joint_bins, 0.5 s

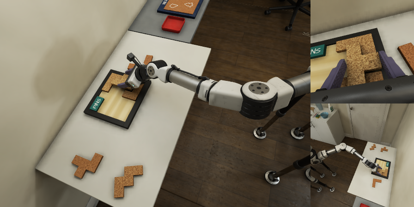R joints -27 96 107 69 -71 -29 141, 1031 -135 855, 74 -30 -60, -38 -93 0, 70. Torso joints 559. Base. Camera 820 435 1589, 8 -50 -86, -100 0 -9

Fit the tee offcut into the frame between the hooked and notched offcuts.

128 126 128 127 128 129 129 149 128 128 128 128
